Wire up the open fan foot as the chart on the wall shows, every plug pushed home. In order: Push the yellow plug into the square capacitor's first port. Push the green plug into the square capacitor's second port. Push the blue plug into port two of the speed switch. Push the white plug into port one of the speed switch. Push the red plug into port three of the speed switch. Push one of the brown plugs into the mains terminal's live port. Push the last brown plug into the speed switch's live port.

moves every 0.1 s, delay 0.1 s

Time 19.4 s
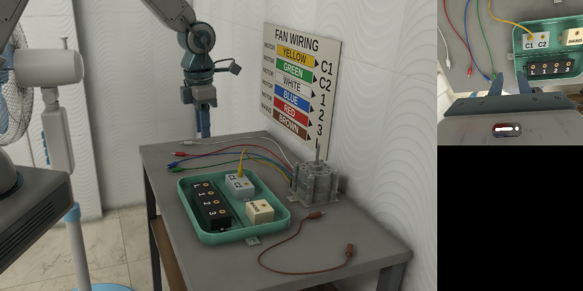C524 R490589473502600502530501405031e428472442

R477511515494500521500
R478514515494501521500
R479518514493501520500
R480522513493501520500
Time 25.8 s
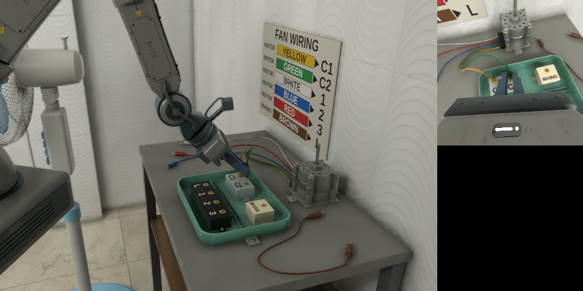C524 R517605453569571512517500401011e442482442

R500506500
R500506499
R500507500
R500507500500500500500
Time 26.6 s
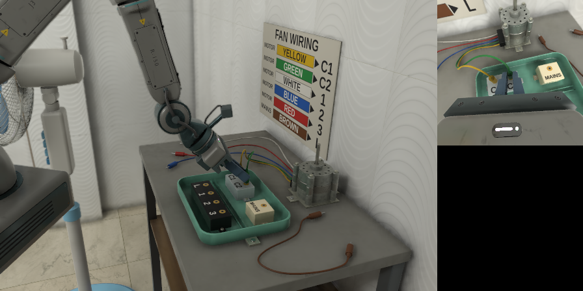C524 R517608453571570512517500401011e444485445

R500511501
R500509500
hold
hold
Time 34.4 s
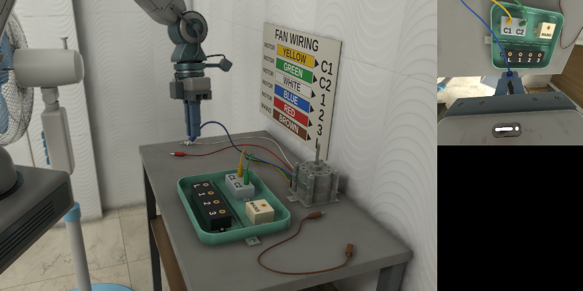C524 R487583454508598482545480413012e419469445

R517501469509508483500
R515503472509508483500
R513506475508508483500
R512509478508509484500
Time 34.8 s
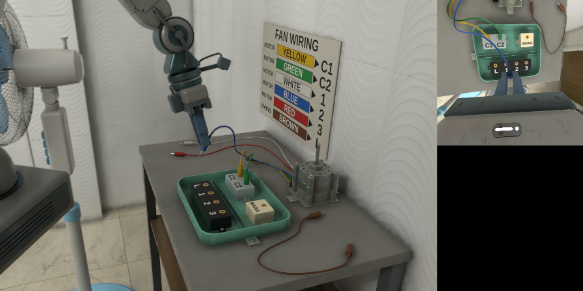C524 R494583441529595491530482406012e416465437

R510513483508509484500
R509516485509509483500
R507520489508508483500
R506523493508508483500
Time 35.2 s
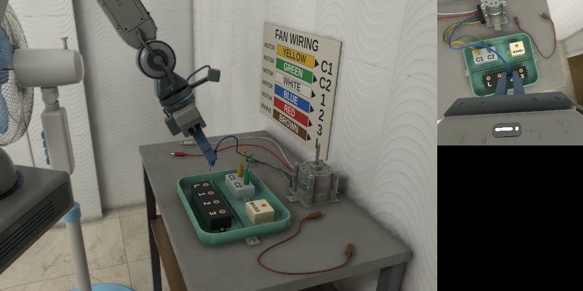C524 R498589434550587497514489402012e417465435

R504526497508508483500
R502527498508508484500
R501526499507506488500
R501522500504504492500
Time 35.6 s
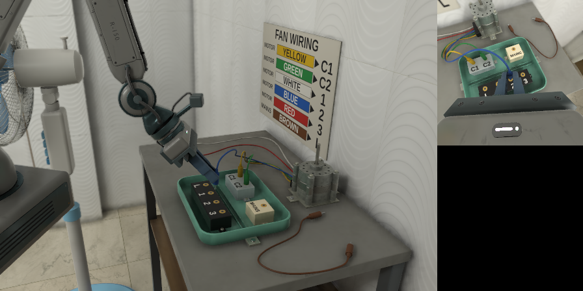C524 R499599432567574499502497400012e428472442

R501513500
hold
R499500500
hold
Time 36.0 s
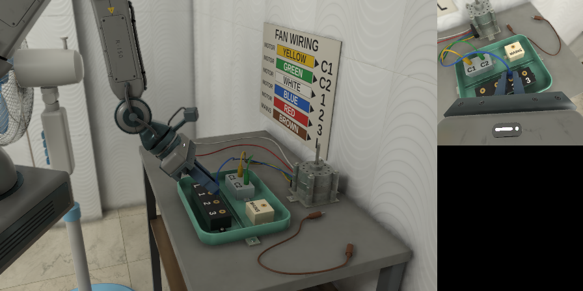C524 R499604432571571499499500400012e435479446

hold
R500501500
R500503500
R500505500
R500506500
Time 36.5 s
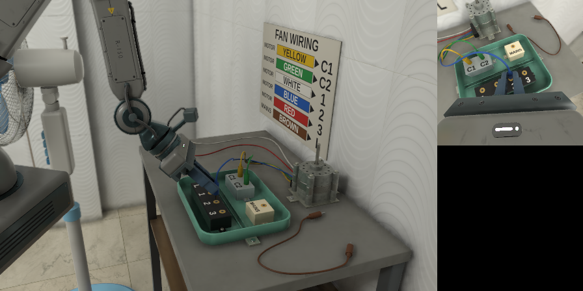C524 R499605432571571499499500400012e435479446

R500506500
R500506500
R500507500
R500507500
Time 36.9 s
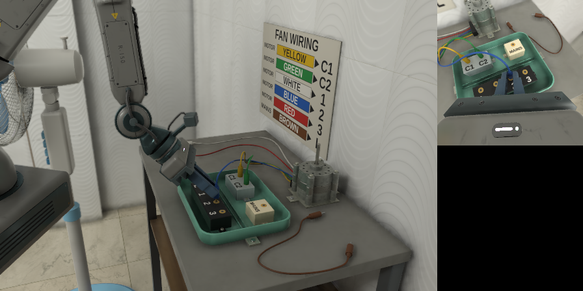C524 R499607432571570499499499400012e437481448

R500508500
R500508500
R500509500
R500511500
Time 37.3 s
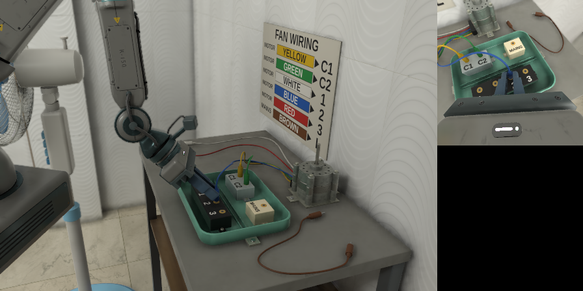C524 R499608432572570499499500400012e439483449

R500510500
hold
hold
R500503500
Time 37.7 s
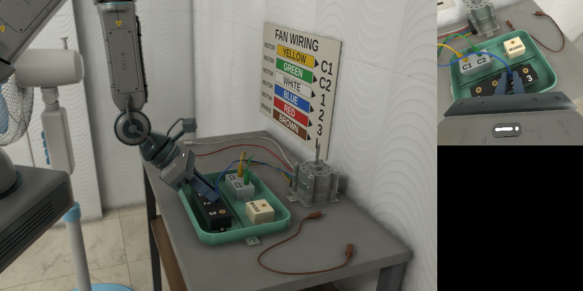C524 R499609432572569499499500400012e440484449

R500499500
hold
R499498500
hold
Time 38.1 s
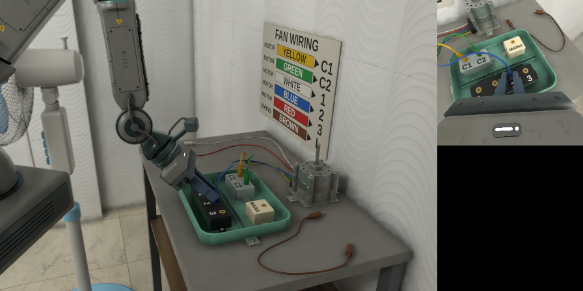C524 R499609432571571499499500400012e439483449

hold
R499500500501500500500
R499502500501500500510
R499502500500500500509
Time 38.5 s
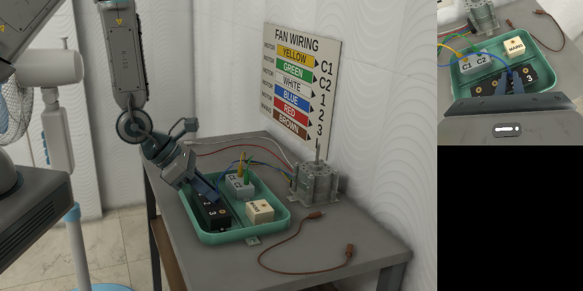C524 R499609432571571500499500400012e439483448

R500501500
hold
R500499500
hold
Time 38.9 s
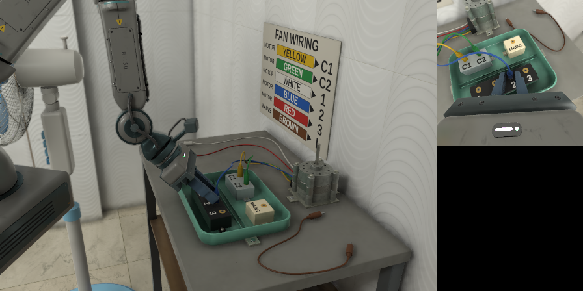C524 R499610432571571499499500400021e440483449

hold
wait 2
R496491502500500502500
R492481505500500504500
R488473512500500510500
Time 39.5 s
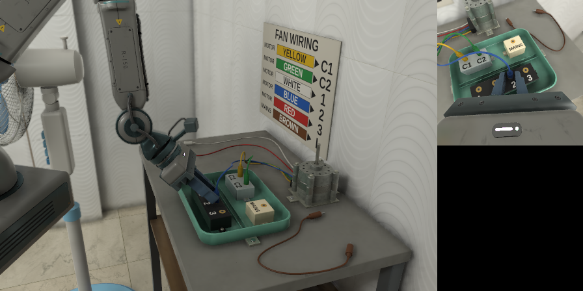C524 R499609433570571499499500400021e438482448

R487471520500500516500
R488471531500500520500
R487474540500499521500
R487479549499499521500
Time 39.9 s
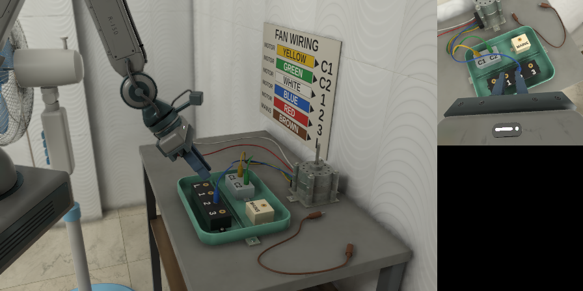C524 R494597440555583500499500400021e422470442

R487483554499500521503
R487487557499500521500
R488491557500500520504
R489496558500500519500
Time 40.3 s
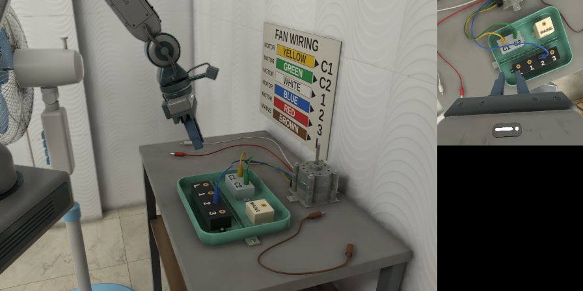C524 R489590462529596499500499400024e413469449

R489500559500500519503
R490504560500500519500
R490506559500500519504
R490510558500500519500
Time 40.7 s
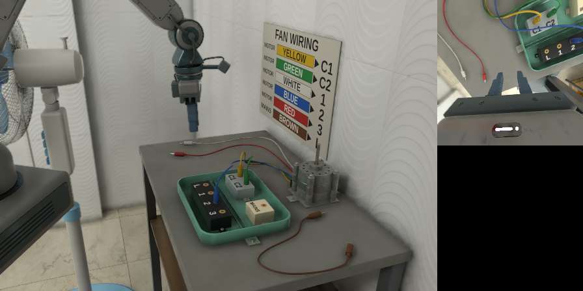C524 R484589486503600499501499400031e418476459

R490514557500499519500
R491519556501500519500
R491523554501500520500
R492527548501500521500
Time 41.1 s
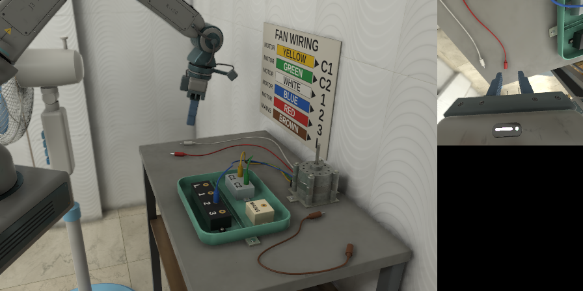C524 R480594509477597499501499400035e429492470

R493530542500500521500
R495533533500500520500
R496535524500500519500
R498531513501500516500
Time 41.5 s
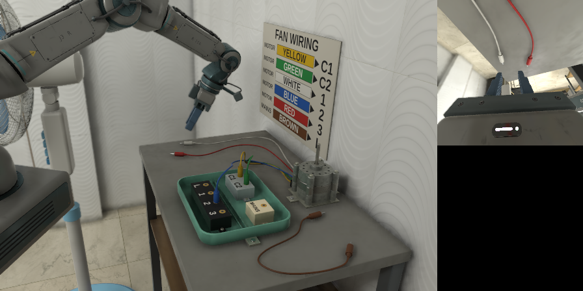C524 R477606527450587498502499400035e443519478

R500525506501501512500
R500513502
hold
hold
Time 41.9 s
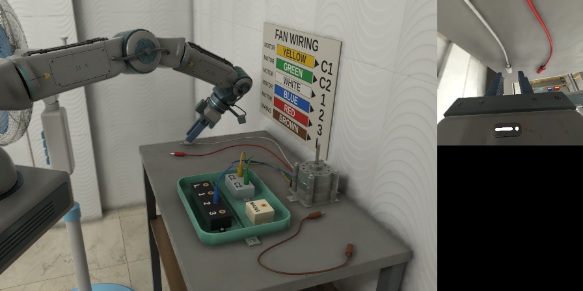C524 R477616530436577498502500400035e451540477

R500500500500500500500
hold
hold
hold
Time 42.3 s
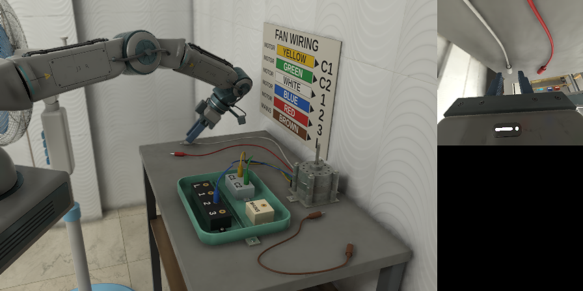C524 R476616530436577499502500400035e451540477

R500503500500499500488
R499506501
R499509501500499500500
R499508500500499500500
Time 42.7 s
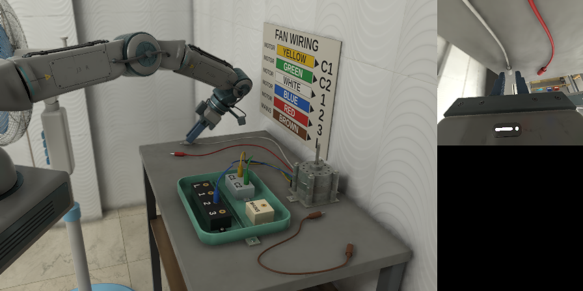C524 R476617530436577498503500400023e451542478

R499507500
R500505500
hold
hold
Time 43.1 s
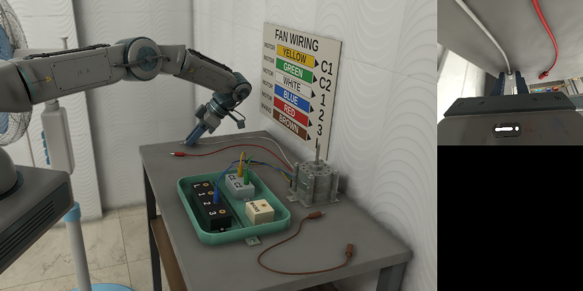C524 R476620531436577497504500400022e451544478

R500501500500500500478
hold
hold
hold
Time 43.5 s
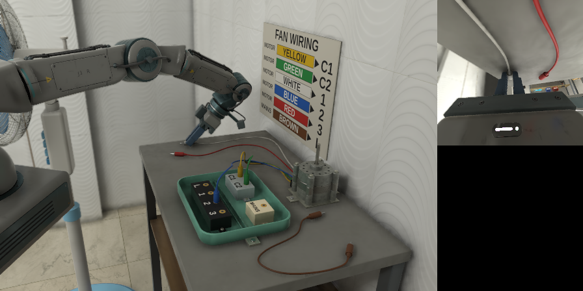C524 R476620531436577498504500400012e452545478

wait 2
R500491498500500499500
R500480497500500497500
R501467493500501492500
R502462487499501488500
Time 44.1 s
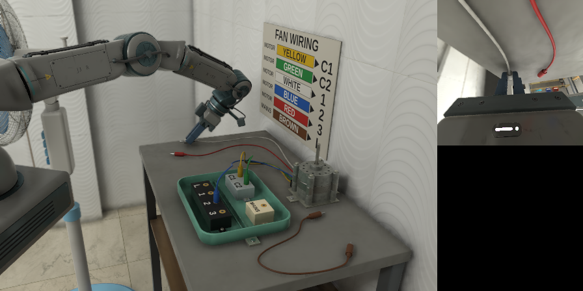C524 R476616530437578498504500400012e451539478

R505459477498501484500
R506460468498501483500
R508463460498502482500
R509467455498502482500
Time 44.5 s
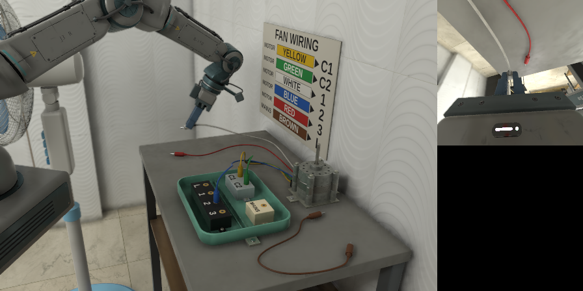C524 R478601522454589498501498400012e441511475

R510472451498502483500
R510476449498501484500e470455479
R511481447498501484500
R511484447498502483500
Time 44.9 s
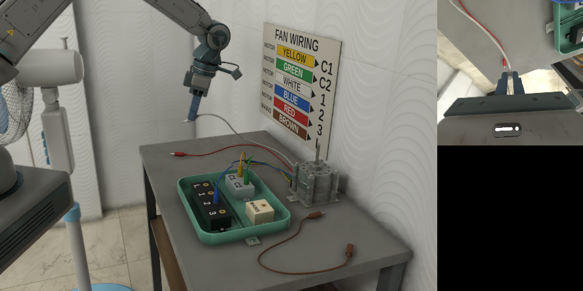C524 R482589503476597497498497400012e429489467

R512487446499502483500
R512488446499502483500
R512492445498502482500
R512495446498502481500
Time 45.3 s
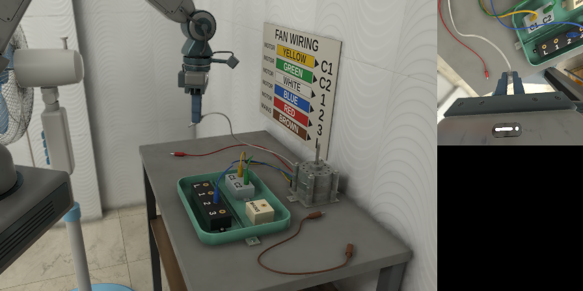C524 R487584481500600496494496400012e419475456

R512499449498502481500
R511501452498502481500
R510506458498502480500
R509509463498502480500
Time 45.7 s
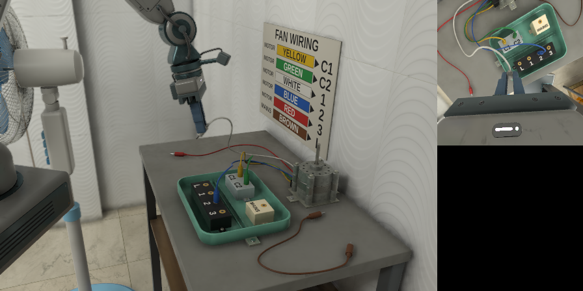C524 R491583460525597494490496401012e412468448

R508513470498502480500
R507517476498502481500
R505521482499502481500
R504524486499502480500
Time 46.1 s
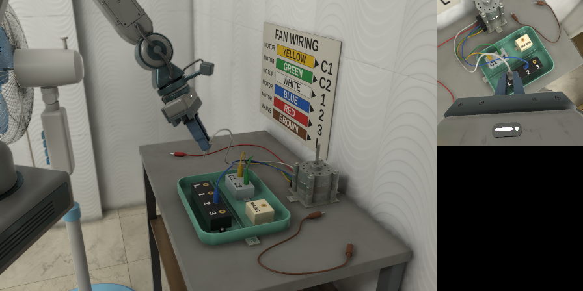C524 R495588447550586490486497401012e409470453

R504526491499502480500
R503528495498502482500
R501526498499502487500
R501522499499501492500
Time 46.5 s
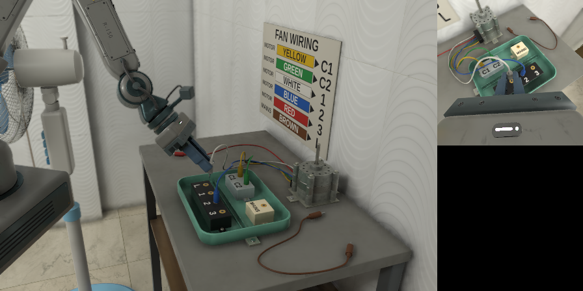C524 R496598442571570487483499401012e411484472

R500513499
hold
hold
hold
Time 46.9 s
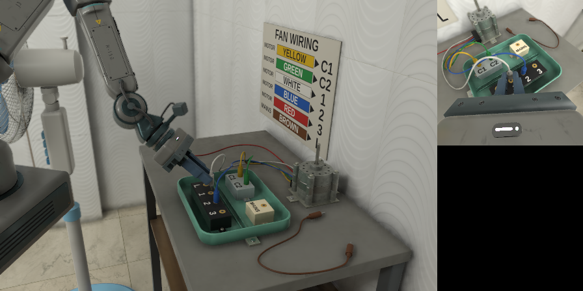C524 R496604442575564486482500402012e413493479

hold
R500501501
R500503501
R499505502
R500506501
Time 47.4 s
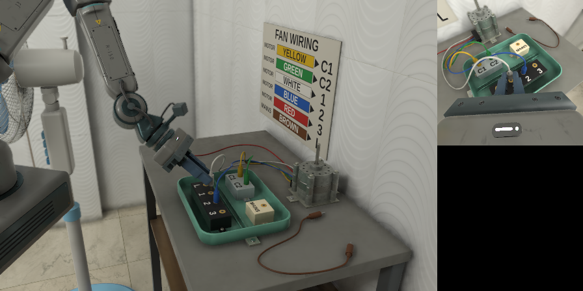C524 R496605442575564486482500402012e414493480

R500506500
R500506499
R500506500
R499506501
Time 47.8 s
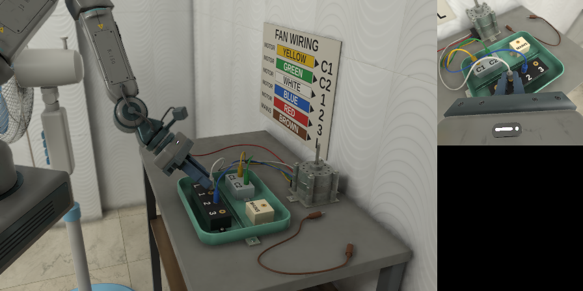C524 R496607442575564486482500402012e415495481

R499507501
R499508501
R499509501
R500510501
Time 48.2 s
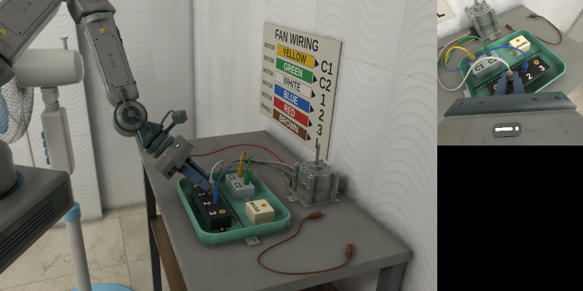C524 R496609442576563486482500402012e415498482

R500508501
hold
hold
R500503501
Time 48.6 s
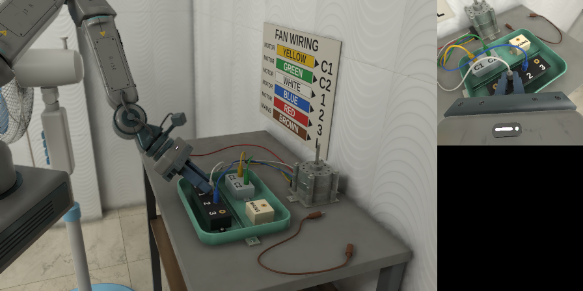C524 R496610442576563486482500402012e416499483

R500499500
hold
hold
hold
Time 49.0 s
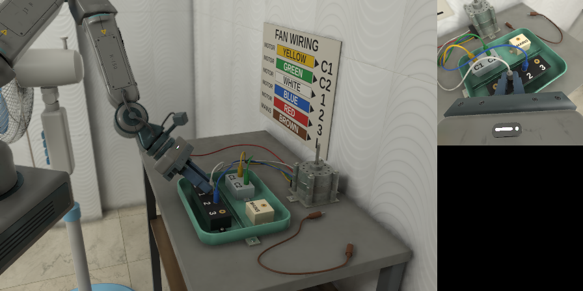C524 R496610442575564486482500402012e416498482

R499501500
R499502500500500500510
R499502500500500500509
R500501501
hold
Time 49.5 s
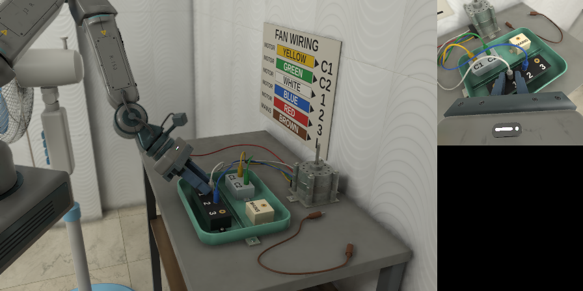C524 R496610442575564486482500402020e416498482

hold
hold
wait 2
R496491501501500502500
R492482504501500504500
